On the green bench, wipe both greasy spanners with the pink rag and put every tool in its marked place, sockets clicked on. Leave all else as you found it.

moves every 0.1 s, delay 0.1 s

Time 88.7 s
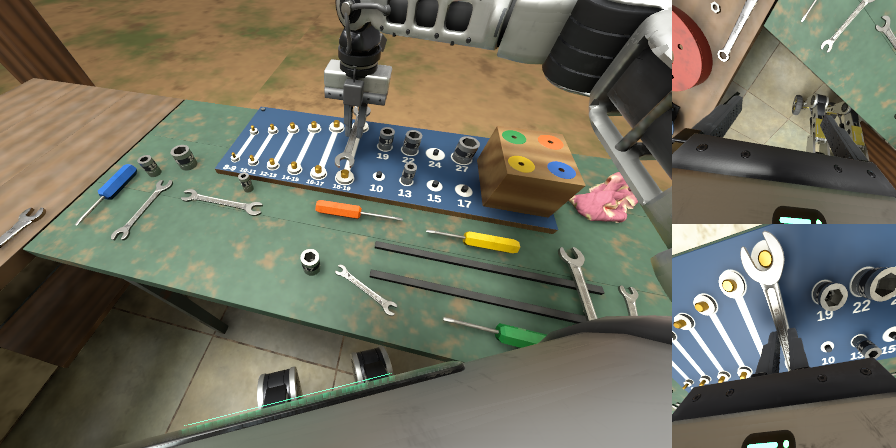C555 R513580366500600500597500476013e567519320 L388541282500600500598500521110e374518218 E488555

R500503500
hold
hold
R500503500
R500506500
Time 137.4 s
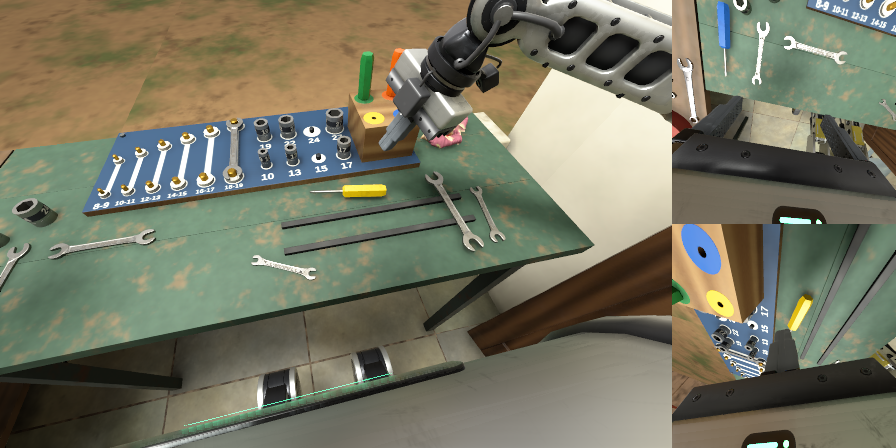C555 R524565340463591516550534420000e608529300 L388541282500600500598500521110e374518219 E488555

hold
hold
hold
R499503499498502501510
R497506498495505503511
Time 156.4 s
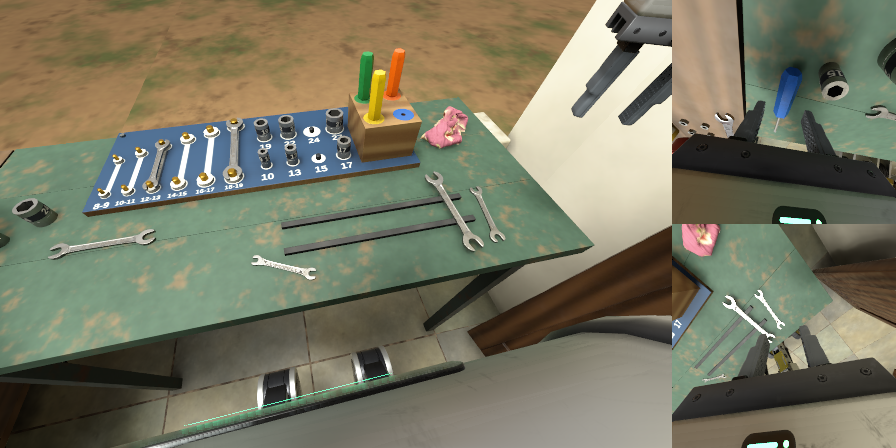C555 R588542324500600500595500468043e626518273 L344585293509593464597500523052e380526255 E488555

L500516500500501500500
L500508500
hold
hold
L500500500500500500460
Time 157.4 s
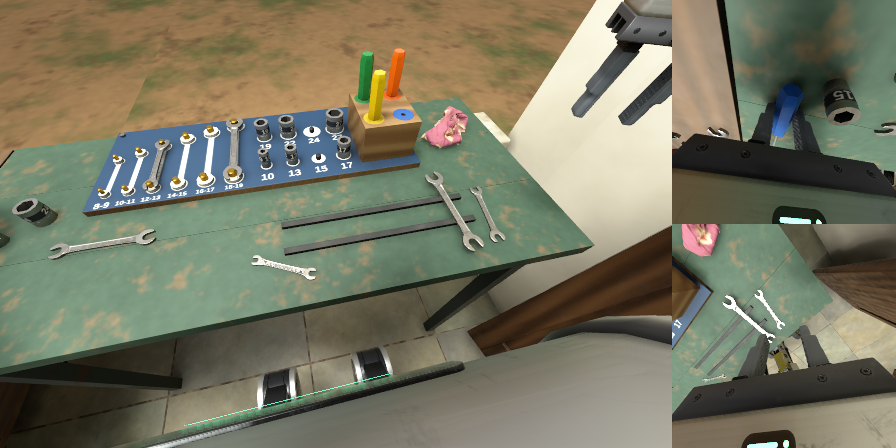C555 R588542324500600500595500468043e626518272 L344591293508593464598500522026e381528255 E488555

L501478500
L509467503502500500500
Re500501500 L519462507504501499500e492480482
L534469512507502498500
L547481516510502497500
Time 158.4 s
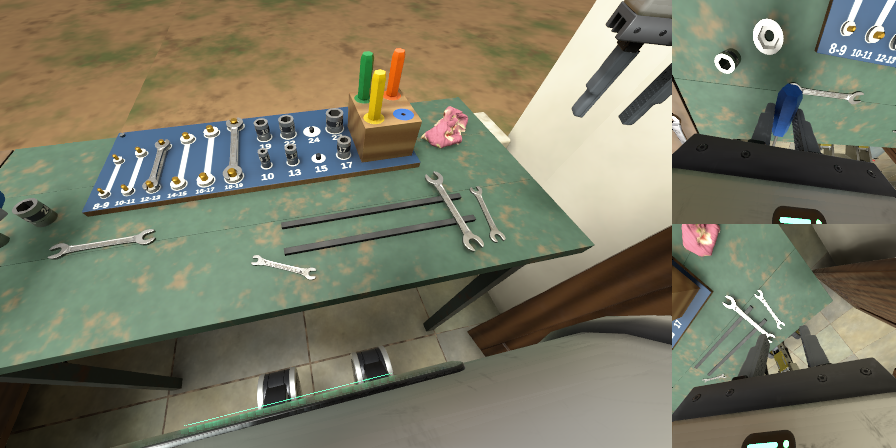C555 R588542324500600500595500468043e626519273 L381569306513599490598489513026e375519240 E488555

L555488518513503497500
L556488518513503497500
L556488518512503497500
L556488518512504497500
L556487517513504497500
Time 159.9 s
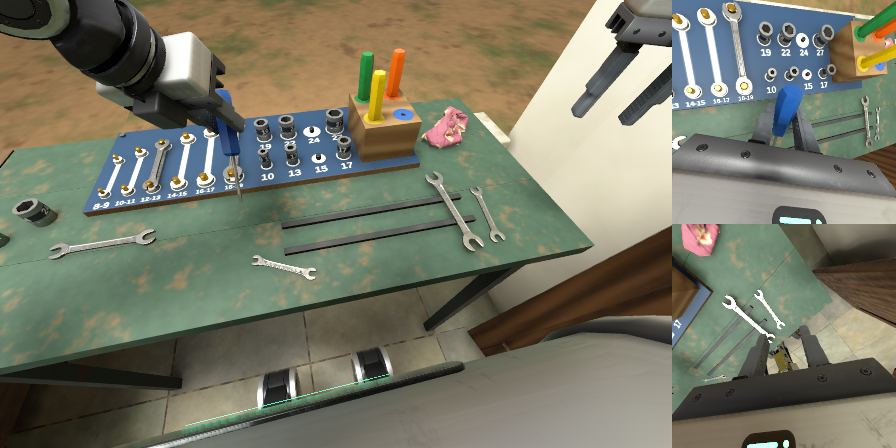C555 R588542324500600500595500468043e626519273 L470548333524582552597482483026e393510272 E488555

L553485521514503500500
L553485522514502500500e538492530
L552486523513502500500e541492527
L551485524513502500500e543493524
L550486526514502500500e544496521
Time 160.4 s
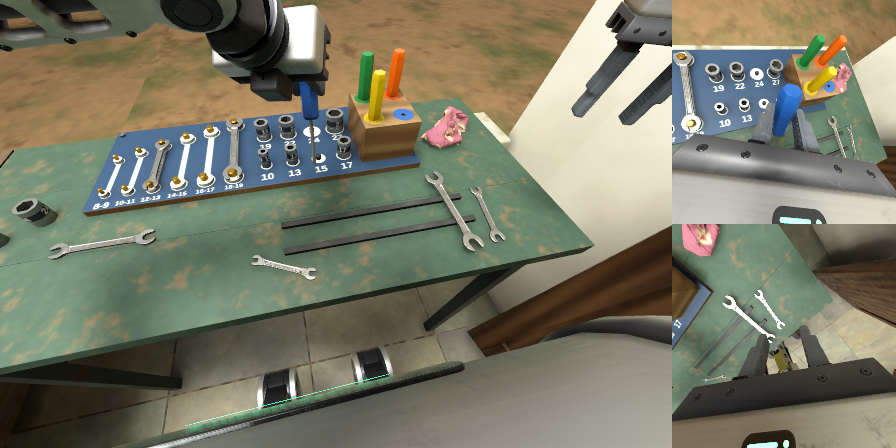C555 R588542324500600500595500468043e626519273 L499540345527567569596487475026e415506288 E488555

L549485528514502501500e545497518
L548485529514502501500e547499515
L548485531514502501500e548500512
L547485532514501501500e550502509
L544487531513501501500e549504506
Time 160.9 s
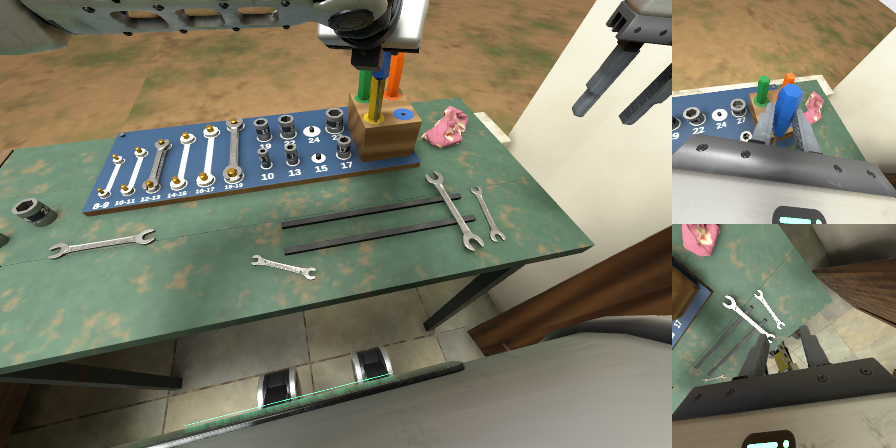C555 R588542324500600500595500468043e626519273 L526532361528548583595495470026e441505295 E488555

L536498526511501501500e539509503
L526510520508501501500e529513502
L513518512505500500500e517514502
L503519505502500500500
R500500500 L498513501
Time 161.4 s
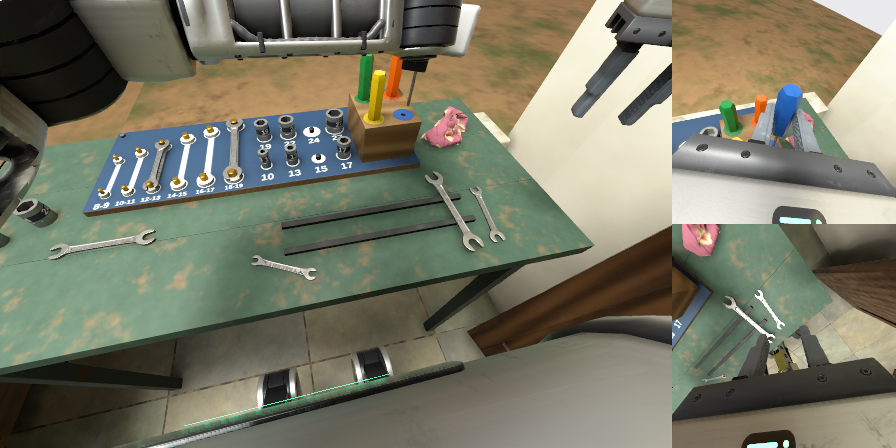C555 R588542324500600500595500468043e626519273 L538537369529537588595500468026e454511297 E488555

hold
hold
hold
L499503501
L498506502
L498508502
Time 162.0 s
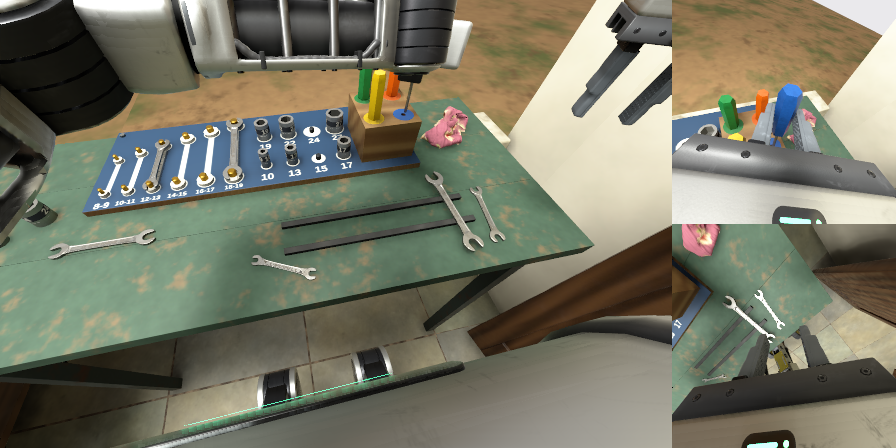C555 R588542325500600500595500468043e626519273 L537539370529537588595500468026e454512297 E488555

L499507501
L500504500
hold
hold
L501508499
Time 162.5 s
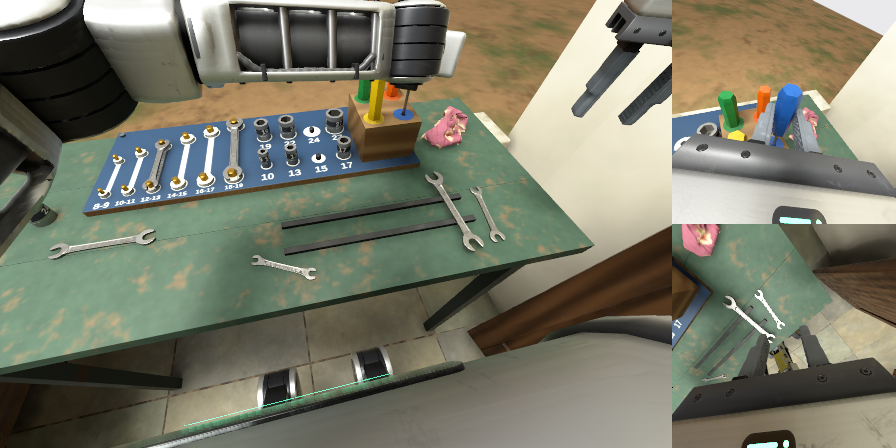C555 R588542325500600500595500468043e626519273 L537541370529537588595500468026e454513297 E488555

L501516499
L500523500
L500525500e502513501
L500524500e501510500
Re499498498 L500521500
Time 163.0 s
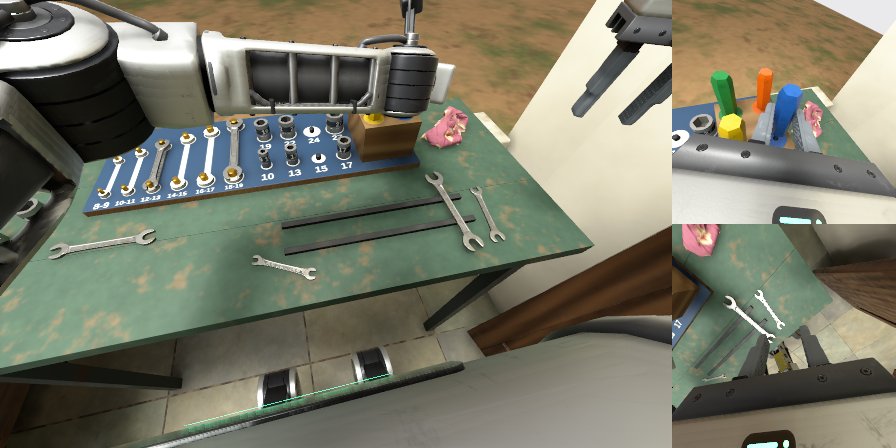C555 R588542325500600500595500468043e626519273 L538552370529537588595500468026e454519298 E488555

L499515500
L499510500500500500517
hold
hold
L500500500
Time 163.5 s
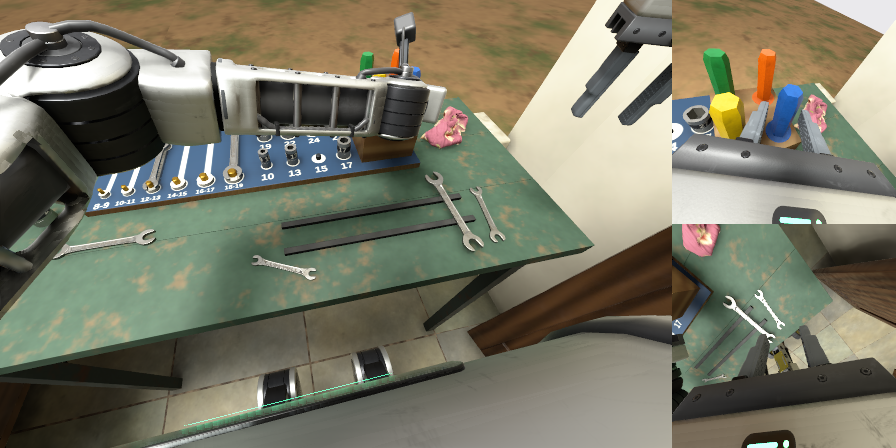C555 R588542325500600500595500468043e626518272 L537557370529537588595500468043e455522298 E488555

L500498500
L500490500
L500478500
L500465500
L498458499e496473498
L489459495498501503500
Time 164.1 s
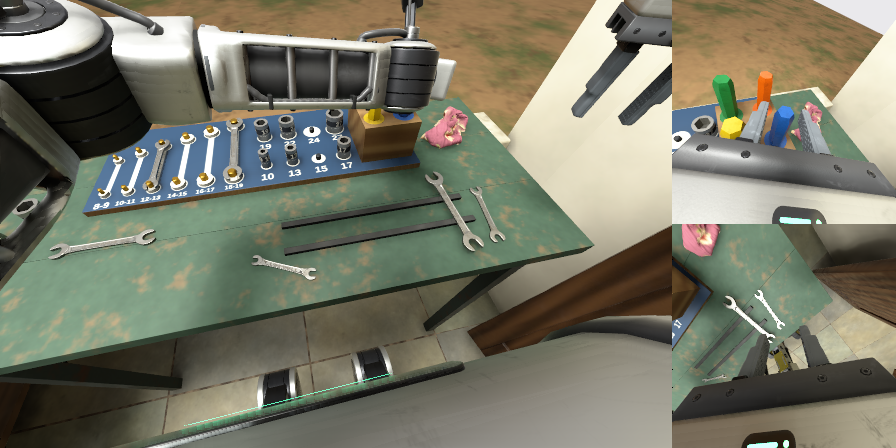C555 R588542325500600500595500468043e626518272 L537544370529537588595500468043e453514297 E488555

L478466490496502506500
L463485485493504509500
L453503480491505512500
L448514478491505513500e453486490
L448517477491506513500e454487487
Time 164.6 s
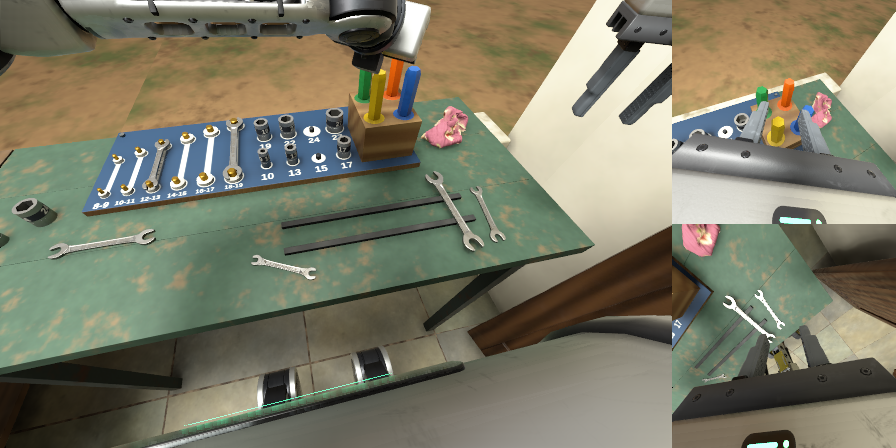C555 R588542325500600500595500468043e626518272 L517537361527552581591512461043e434503294 E488555

L448518477490507513500e455490484
L447518477490507513500e457493482
L447518477490507513500e459495480
L447517476490507512497e459497477
L447518476490508512500e462499475
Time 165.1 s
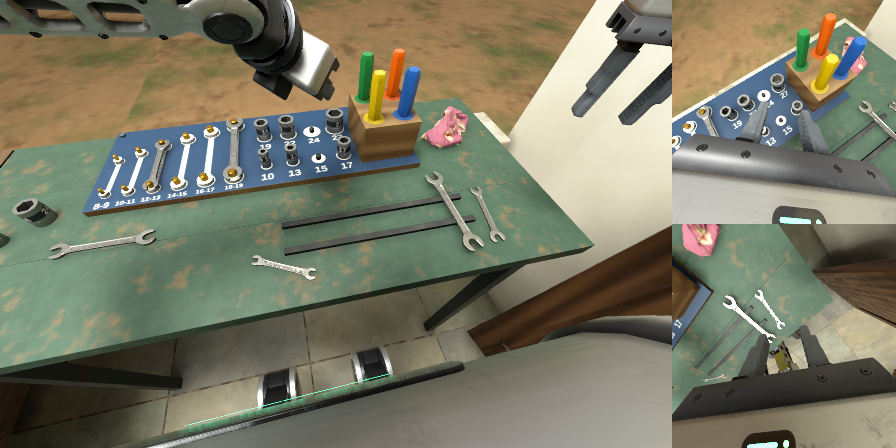C555 R588542325500600500595500468043e626518272 L489546348523571567581524446040e410500284 E488555

L447518477490508512500e464501474
L447517477489509511500e466504473
L447517476489509511500e468504471
L447516476489509510500e471505470
L448516476489510510500
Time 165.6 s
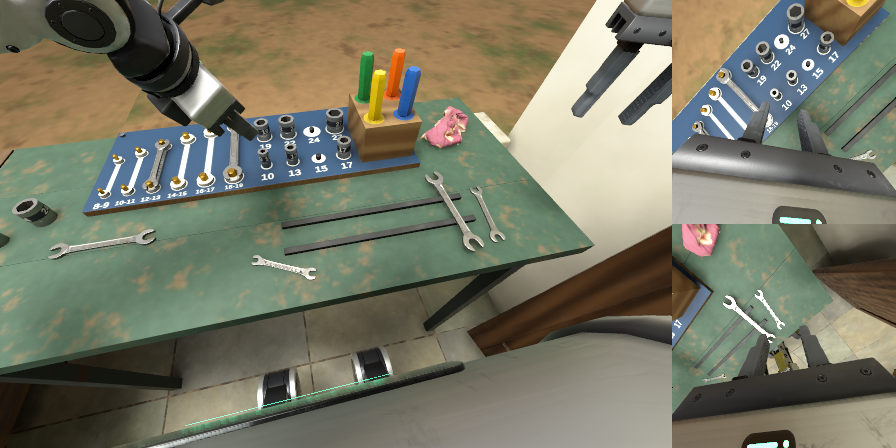C555 R588542325500600500595500468043e626518272 L461555335517586548565527429040e392501268 E488555

L448516476489510509500
L447516475489510509500
L447515475489511509500
L448515476489511508500e485509473
L448515476489511507500e488506474
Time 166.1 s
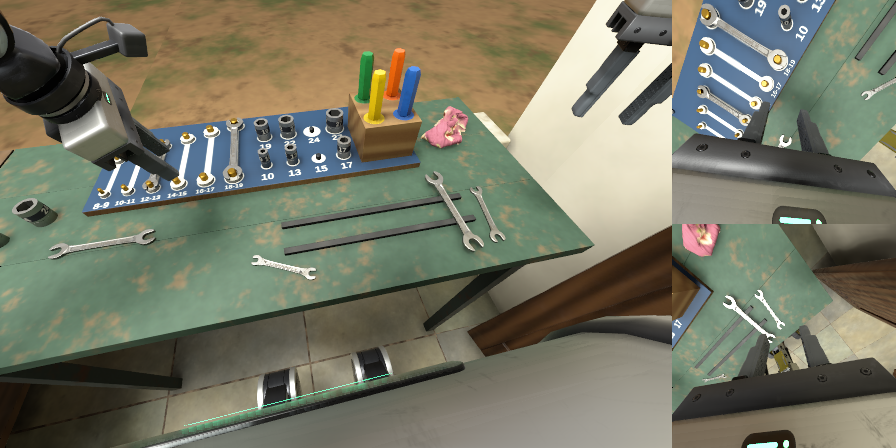C555 R588542325500600500595500468043e626518272 L433563322510596527546520413040e381507252 E488555

L448514476488511507500
L448514476488511507500
L448515476488511506500
L452518477489511506500
L458521480491509505500
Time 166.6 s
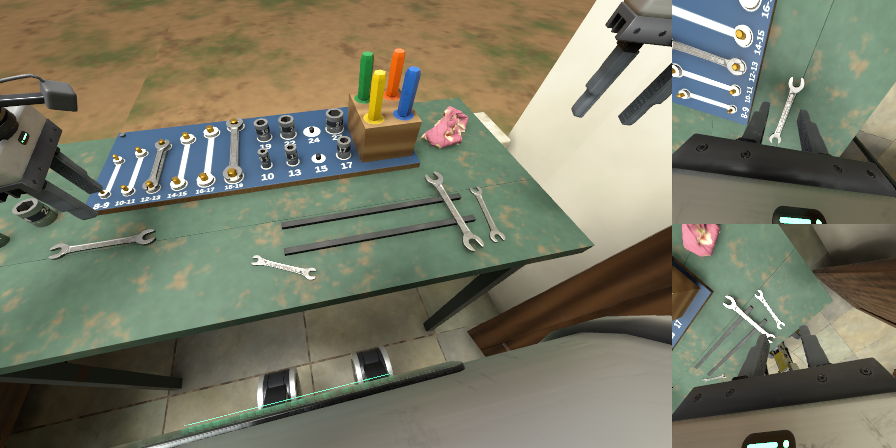C555 R588542325500600500595500468043e626518272 L405571309503600505525504403040e376512240 E488555

L475523489494506503500
L490522496
L499514500
hold
hold
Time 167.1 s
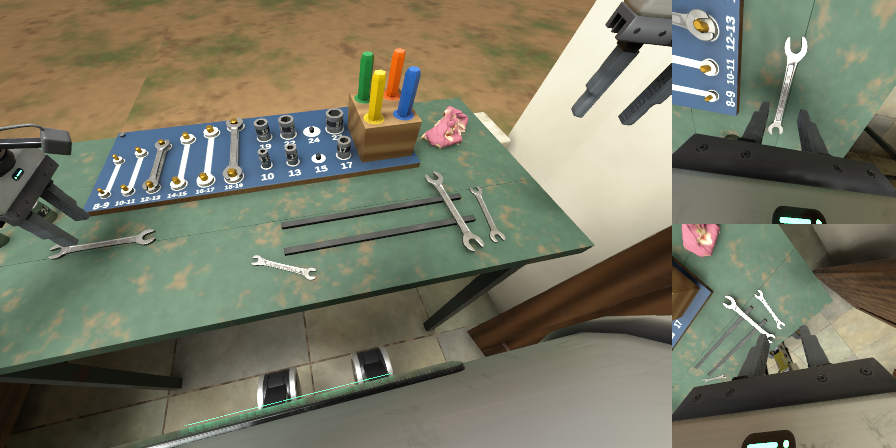C555 R588542325500600500595500468043e626518272 L399580306500600500520500402040e375515239 E488555

hold
hold
L502509501e501498503
L503519501
L503526501
L502528501
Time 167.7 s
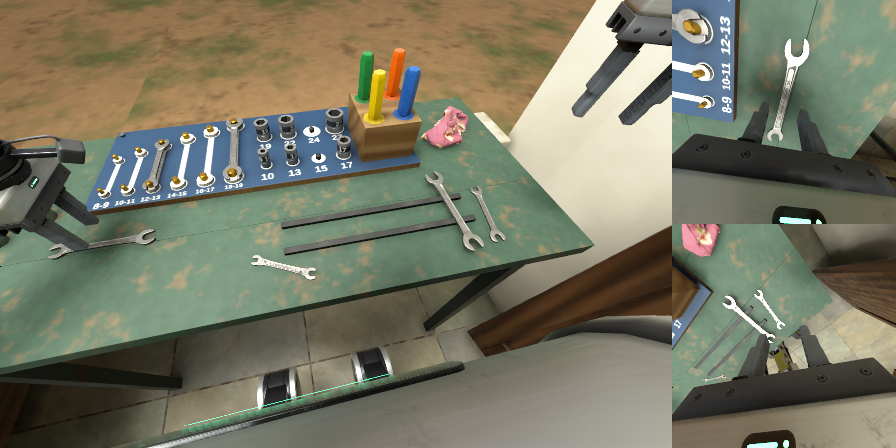C555 R588542325500600500595500468043e626518272 L400587307500600500520500402040e376516240 E488555

L500521501
L500511500
hold
hold
L500501500
L500501500500500500460
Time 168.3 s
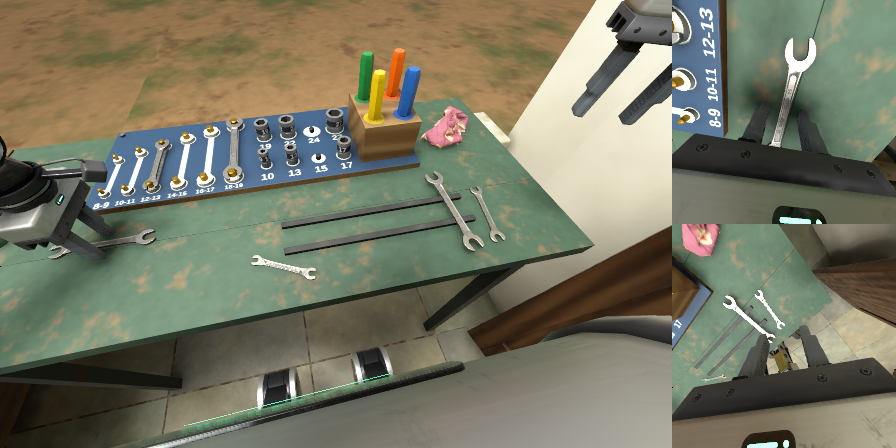C555 R588542325500600500595500468043e626518272 L400592307500600500520500402040e376518242 E488555

hold
hold
hold
L500496500
L500486500
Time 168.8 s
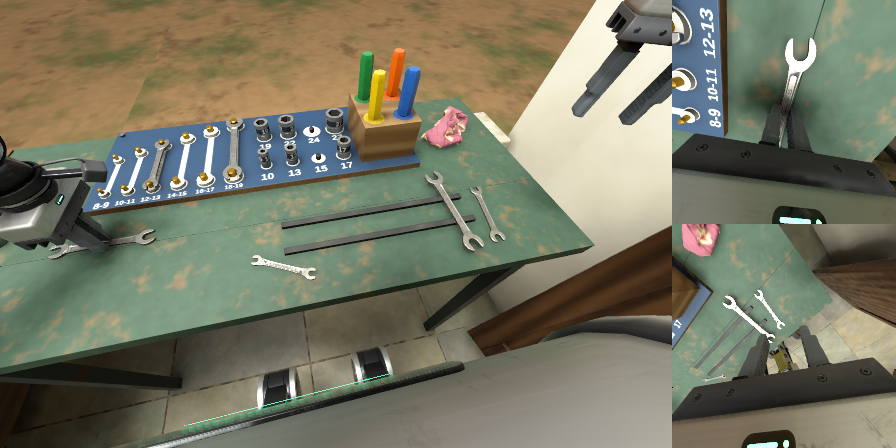C555 R588542325500600500595500468043e626518272 L400592307500600500520500402011e376517242 E488555

L501474503500498500500
L504467509500492500500
L506471515500487500500
L508483520500483500500e507490520
L508493522500481500500e508492522
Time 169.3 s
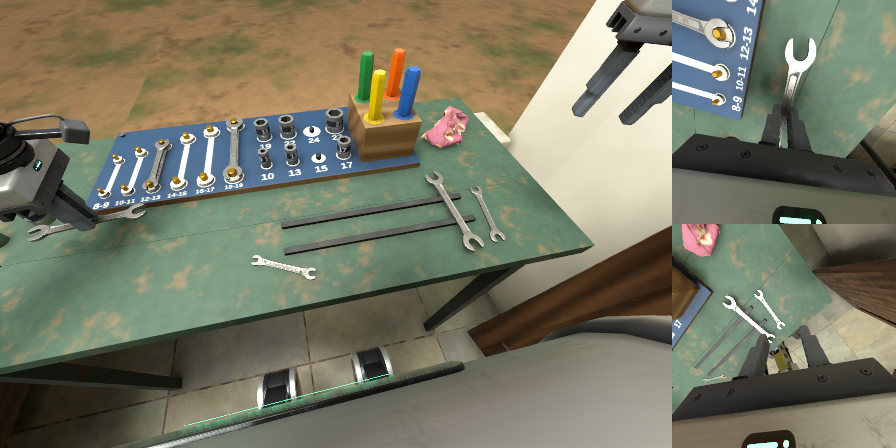C555 R588542325500600500595500468043e626518272 L402579313500600500537500407011e377513246 E488555

L508498522500481500500e509493522
L508500521500481500500
L509500521500481500500
L509500522501481500500
L508500522501481500500
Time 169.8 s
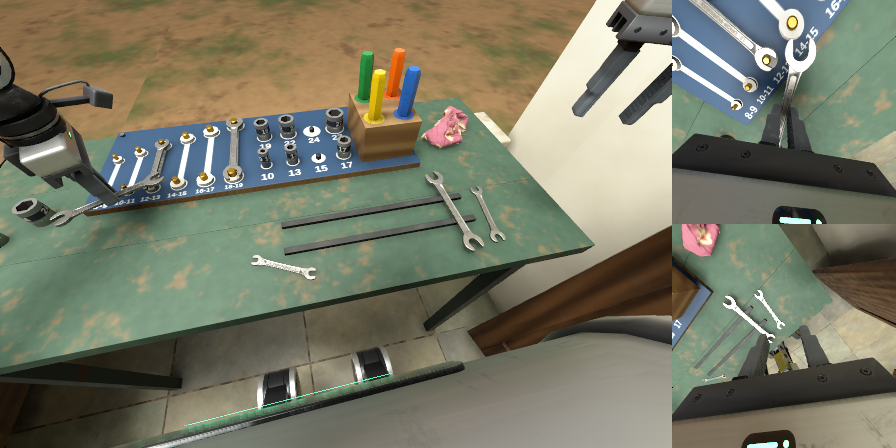C555 R588542325500600500595500468043e626518272 L406578324500600500567500426011e382511257 E488555

L508500522500481500500
L509500522500481500500
L509500521500481500500
L508499521501481500500
L508499522501481500500e515497519
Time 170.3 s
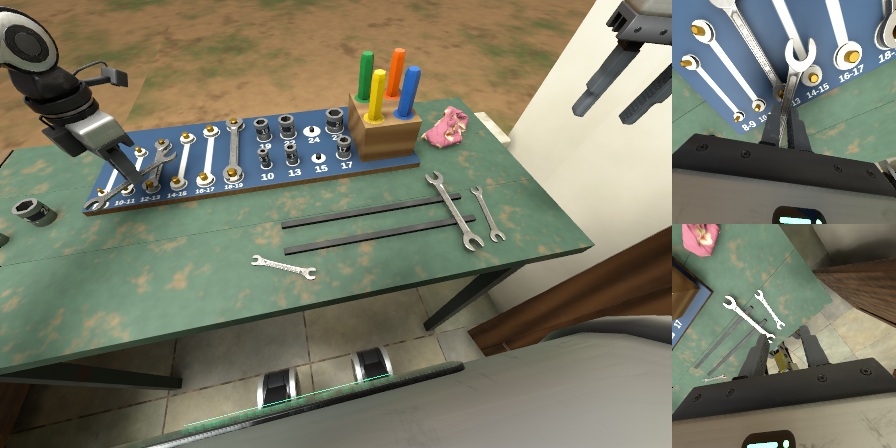C555 R588542325500600500595500468043e626518272 L411578336500600500589500455011e389511268 E488555

L508500522500481500500
L508500522500481500500
L508500521500481500500
L508499521500481500500
L509500521500481500500
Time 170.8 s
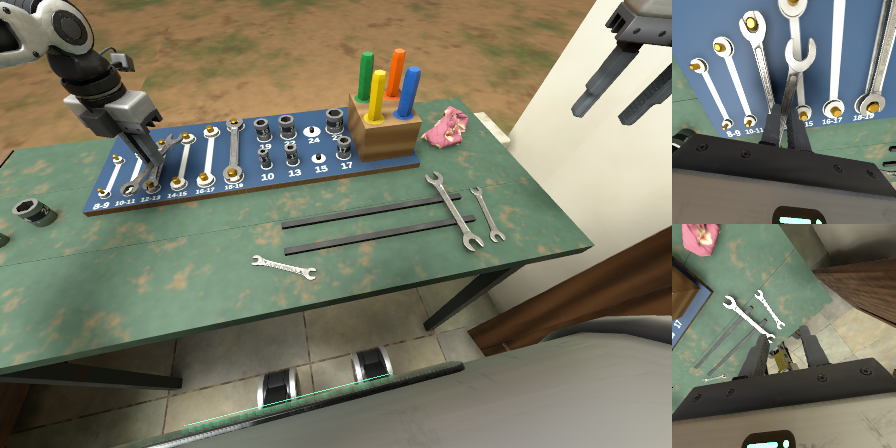C555 R588542325500600500595500468043e626518272 L415579348500600500599500489011e399512278 E488555

L509500522501481500500
L508500522501482501500
L507503518500485500500
L505509512500490500500
L502510506500495500500
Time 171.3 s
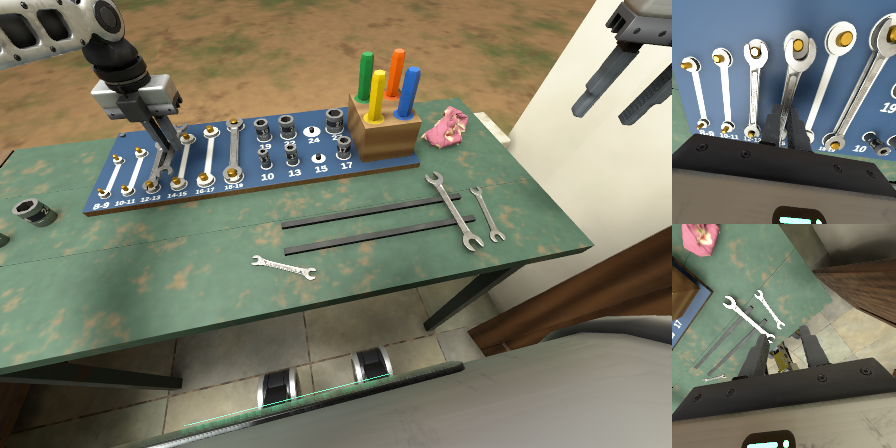C555 R588542325500600500595500468043e626518272 L419580357500600500598500519011e409516287 E488555

L500506502
hold
hold
L499503500
L499506500500499500500
L500508500
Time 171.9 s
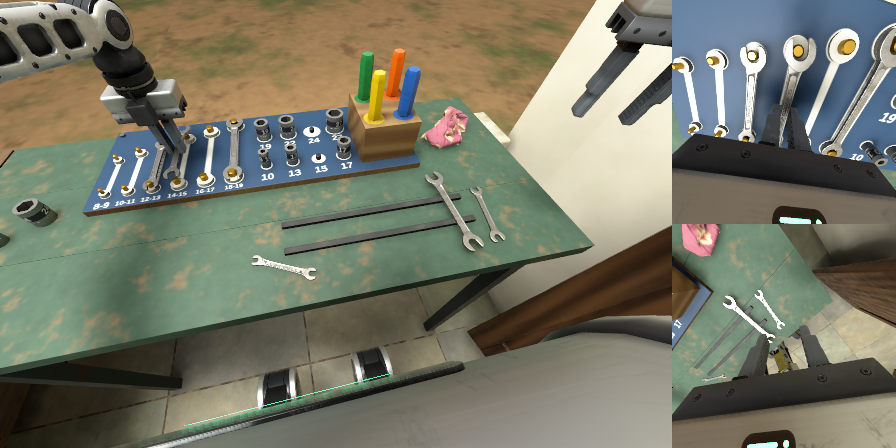C555 R588542325500600500595500468043e626518272 L419583358500600500598500520011e410518287 E488555

L500508500500500500500e502500501
L500507500
L500506500
hold
hold
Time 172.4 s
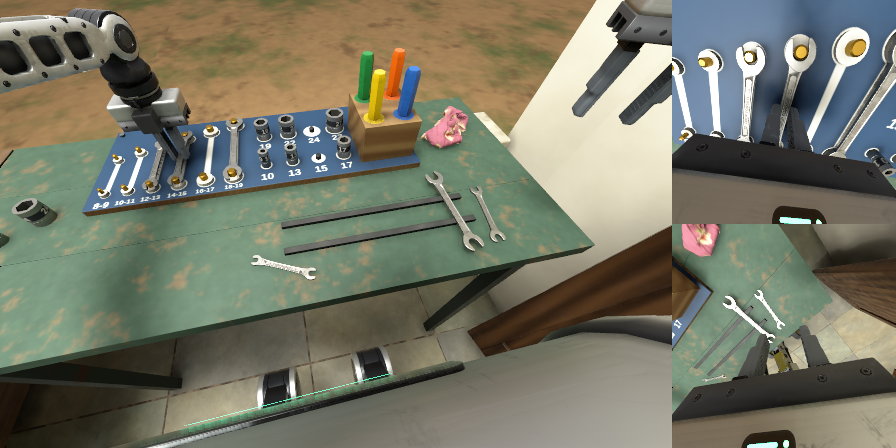C555 R588542325500600500595500468043e626518272 L419587358500600500598500520011e411518288 E488555

hold
L500501500500500500518
hold
hold
hold
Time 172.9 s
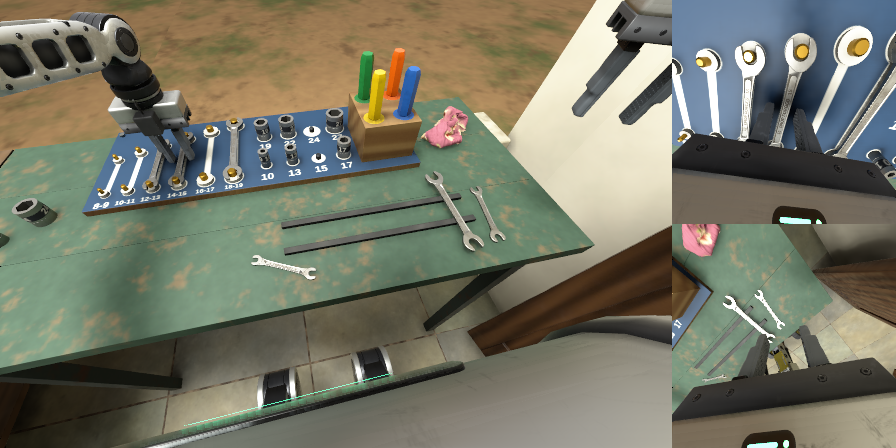C555 R588542325500600500595500468043e626518272 L419587358500600500598500520029e411518288 E488555

L500494500
L500485500
L492479494501503500500
L479480484502507499503
L466486476503511499505
L459494471503513499500
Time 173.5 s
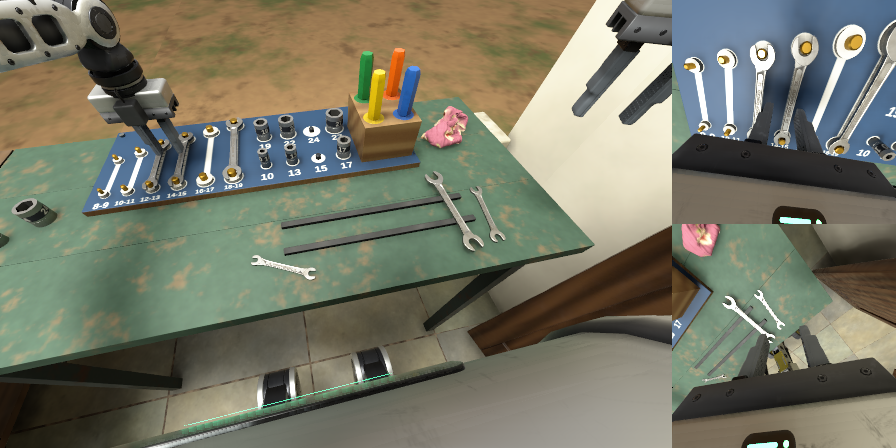C555 R588542325500600500595500468043e626518272 L413579354501600502599499514034e400513280 E488555

L458499469504514499504e463495463
L457500468504515499500
L457500467504515500503
L457500468503514500500
L458500469503514499503
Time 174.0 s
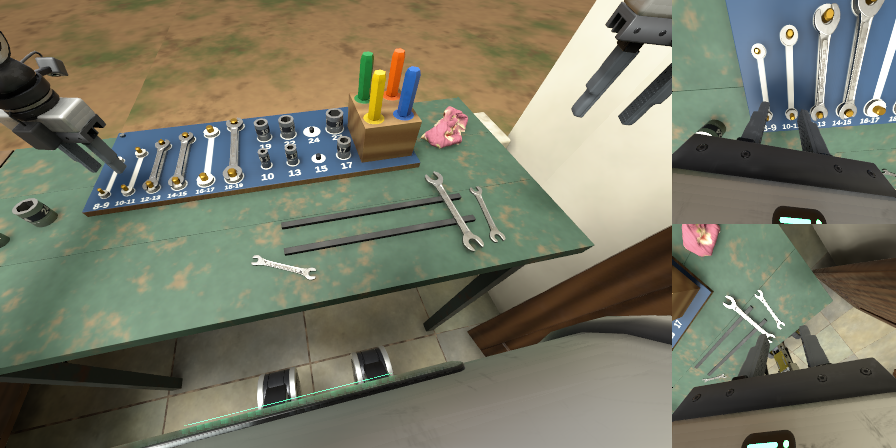C555 R588542325500600500595500468043e626518272 L390578337503600509599498486041e383513258 E488555

L458500469504514499500
L457501468504514499504e486503463
L457500468504515500500
L458499468503515500503
L458500468503514500500
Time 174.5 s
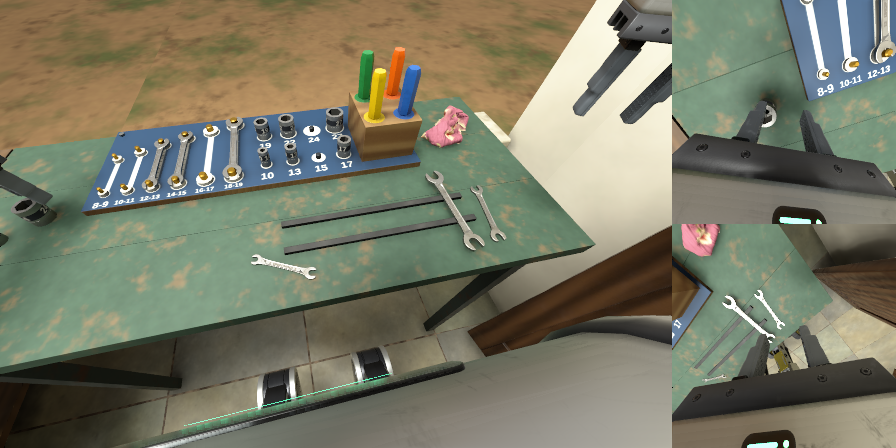C555 R588541325500600500595500468043e626518273 L367577320508599515592499460051e375516239 E488555

L463501472503512499500
L473500480503509499500
L485500488501506500500
L494500495
hold
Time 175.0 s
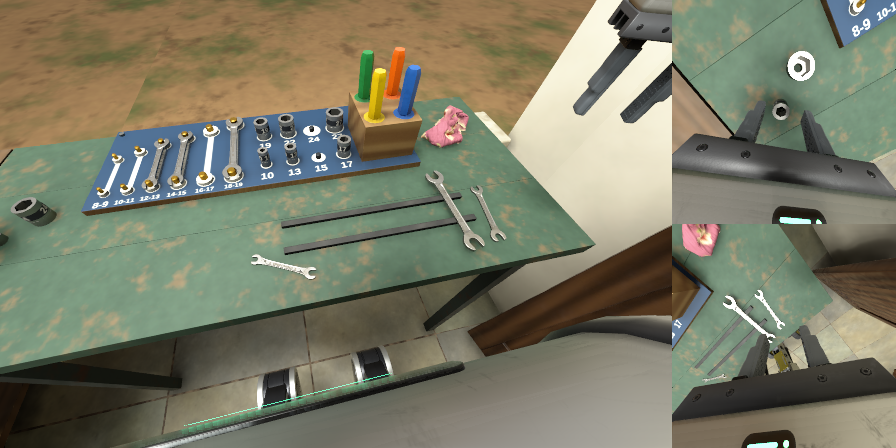C555 R588541325500600500595500468043e626518273 L353578308512598517584500445051e374518232 E488555

hold
L500506501
L500514501
L499521500
L499523500
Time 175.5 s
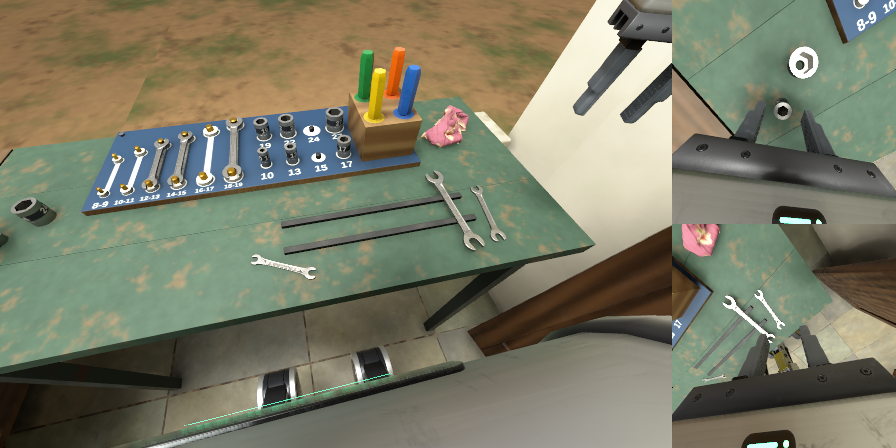C555 R588541325500600500595500468043e626518273 L353581309511598517584500445051e374519233 E488555

L500518500
L500511500
hold
hold
L500500500500500500460
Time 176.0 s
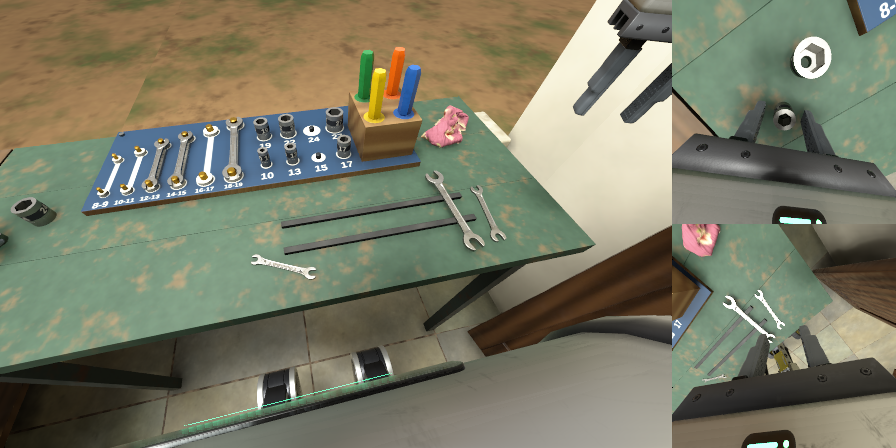C555 R588541325500600500595500468043e626518273 L353588309511598517584500445051e374521234 E488555

L500500500500500500460
L500500500500500500460
L500500500500500500490
L500498500500500500490
L500489500500500500490
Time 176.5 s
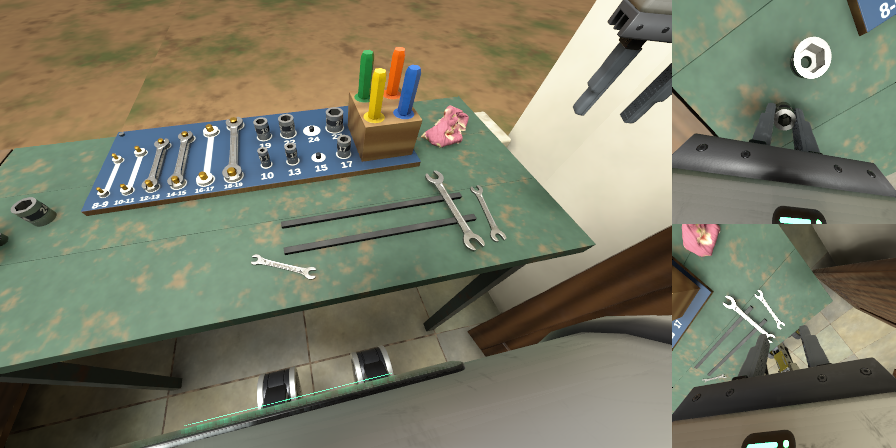C555 R588541325500600500595500468043e626518273 L353588308511598517584500445024e374521234 E488555

L501478501e500492498
L508467503e500489496
L518463507
L533473512
L546487517
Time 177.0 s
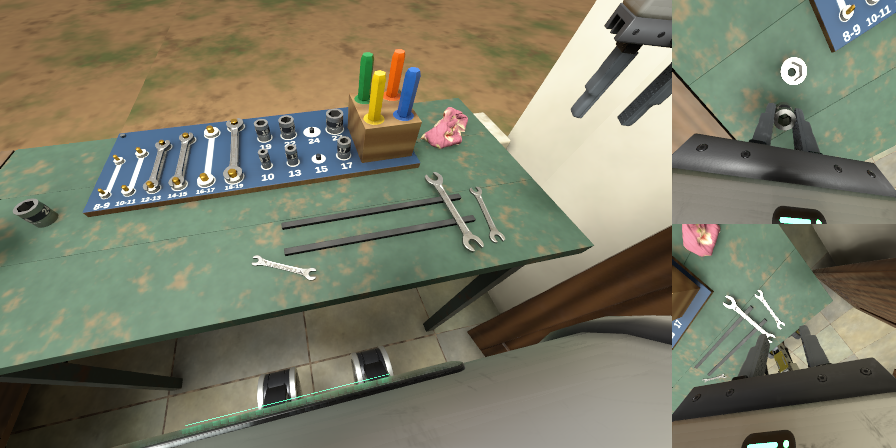C555 R588542325500600500595500468043e626518272 L360574311511598517584500445024e374517233 E488555

L553495520
L554497520e503493514
L553497519e504492517
L553497520e505493519
L553497520e507493524
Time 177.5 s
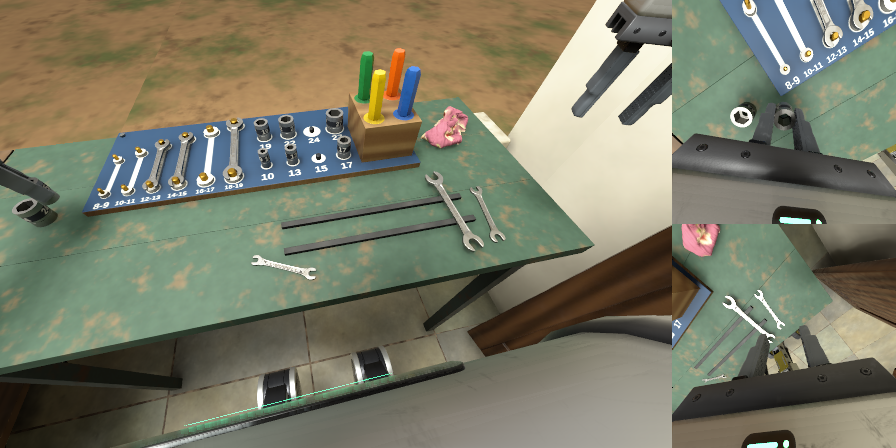C555 R588542325500600500595500468043e626518272 L389572322511598517584500445024e376514241 E488555

L553497520e509492527
L553497519e511492529
L553497519e513493530
L553498519e516491531
L553497520
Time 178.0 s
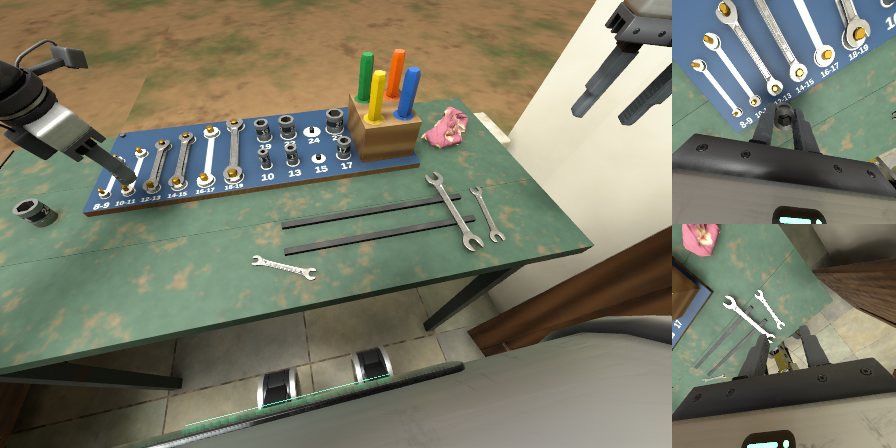C555 R588542325500600500595500468043e626518272 L417571332511598517584500445024e383510257 E488555

L553497520
L553497519
L553497519
L552497520e533492533
L553497520
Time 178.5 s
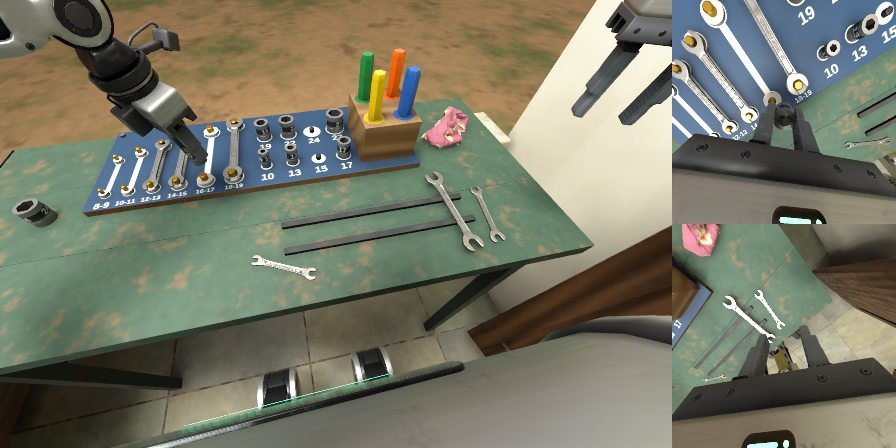C555 R588542325500600500595500468043e626518272 L446570343511598517584500445024e398507276 E488555

L553497519
L553497519
L553497520
L553497519e547500523
L552498519e549500519
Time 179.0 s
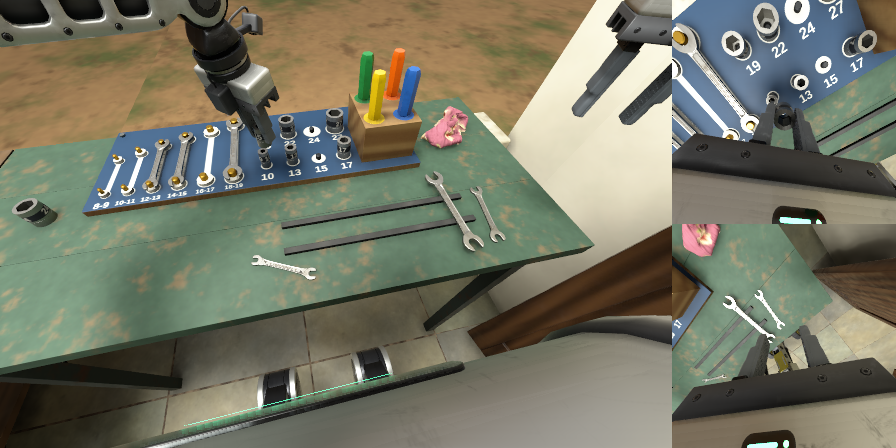C555 R588542325500600500595500468043e626518272 L475568353511598516584499445024e421507291 E488555

L549501518
L543508516
L528517511
L513524506
L503525502
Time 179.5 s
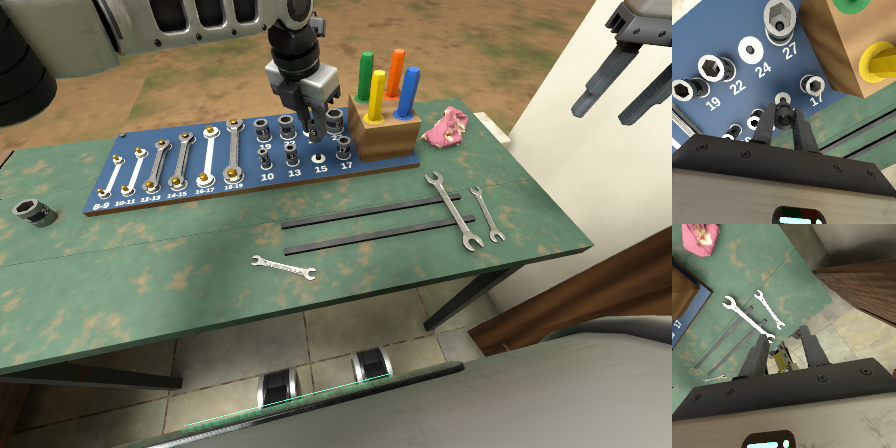C555 R588542325500600500595500468043e626518272 L493575360511598517584500445024e440513297 E488555

L501521500
L500511500
L499503500
hold
hold
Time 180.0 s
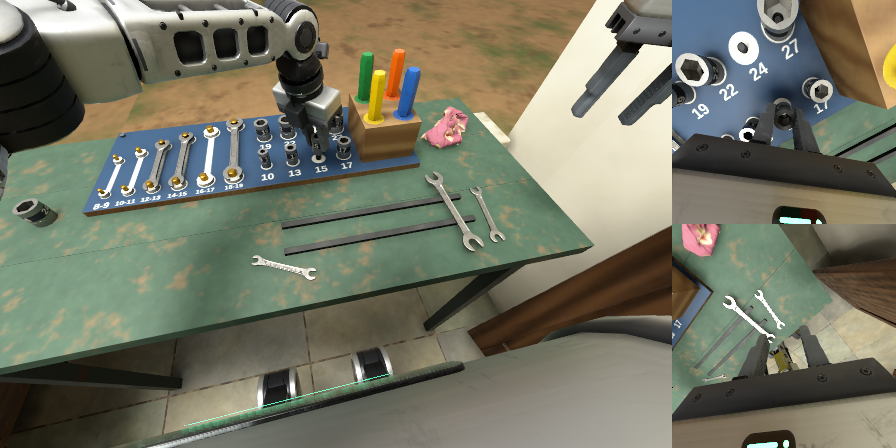C555 R588542325500600500595500468043e626518272 L494580360511598517584500445024e440516297 E488555

L499503500
L499506500
L499508500
L500508500e501501500
L500510500
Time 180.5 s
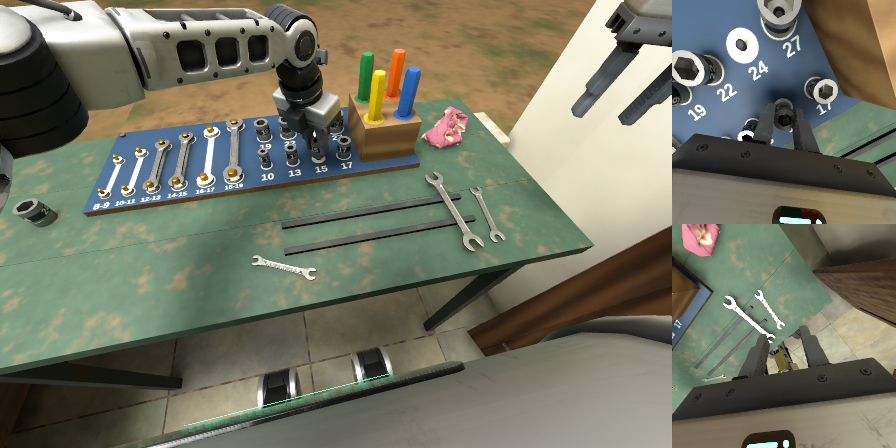C555 R588542325500600500595500468043e626518272 L493583361512598517584500445024e440517297 E488555

L500513500
L499516499
L499519499
L499521499
hold
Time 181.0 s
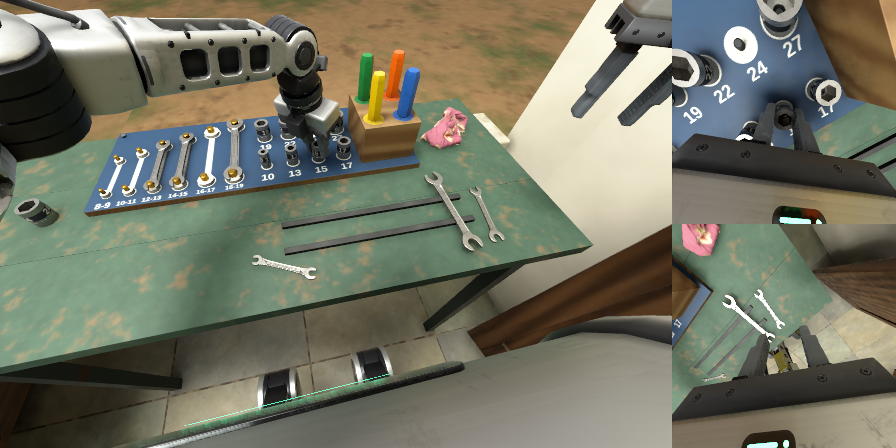C555 R588542325500600500595500468043e626518273 L493585361512598518584500445024e440519298 E488555

L499508499
L499498499
L499496499
hold
hold
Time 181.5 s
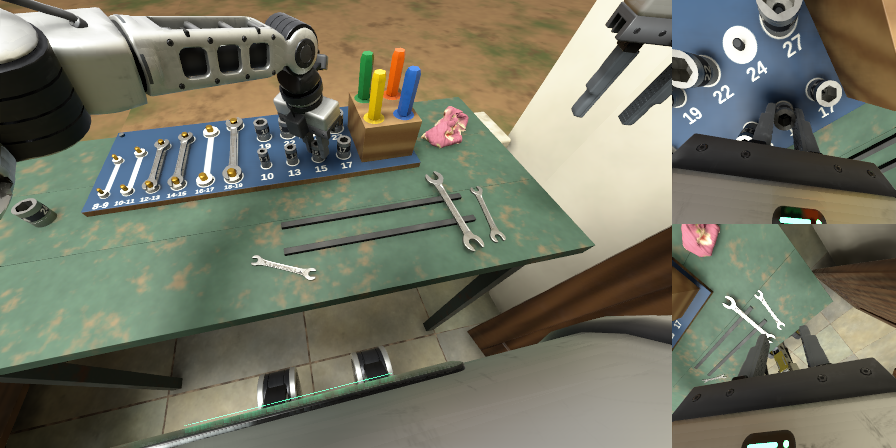C555 R588542324500600500595500468043e626518272 L493585360512598517584500445024e440518297 E488555

hold
L499496499500500500518
hold
hold
hold
L501499500
